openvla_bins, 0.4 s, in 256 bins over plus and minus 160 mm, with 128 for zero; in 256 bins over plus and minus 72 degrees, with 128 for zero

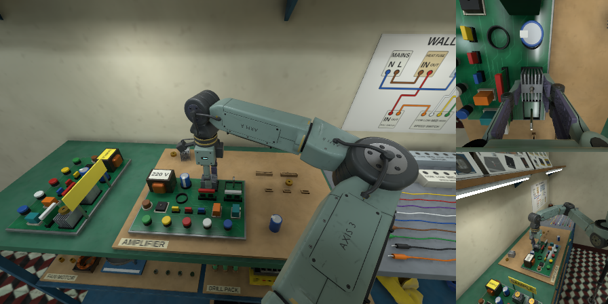R -60 85 604, 0 79 62, 6 -61 79, 36. Base. Head 4 38. Camera 505, 0 -79 -62

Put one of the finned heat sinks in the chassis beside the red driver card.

128 127 127 128 128 128 108 128 128 128 128 128
